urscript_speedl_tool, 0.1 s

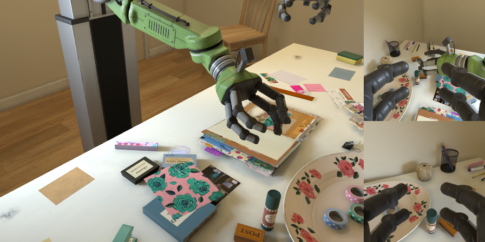R 167 328 496, 44 37 -82, -88 0 -48, 40, tips 18 -28 147, 18 28 146, -18 28 146, -18 -28 146. L 269 164 722, -39 34 -86, -91 1 41, 39, tips 18 28 147, 18 -28 147, -18 -28 147, -18 28 147. Camera 541, 0 53 85, 100 0 0

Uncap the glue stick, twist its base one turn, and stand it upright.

speedl(in_tool([-0.098, 0.001, 0.042, 0.00, 0.00, 0.00]), a=5) # right
rq_move(173) # right
set_thumb([0.000, 0.000, 0.000]) # right
set_index([0.000, 0.000, 0.000]) # right
set_middle([0.000, 0.000, 0.000]) # right
set_ring([0.000, 0.000, 0.000]) # right
speedl(in_tool([-0.102, -0.002, 0.041, 0.00, 0.00, 0.00]), a=5) # left
rq_move(176) # left
set_thumb([0.000, 0.000, 0.000]) # left
set_index([0.000, 0.000, 0.000]) # left
set_middle([0.000, 0.000, 0.000]) # left
set_ring([0.000, 0.000, 0.000]) # left
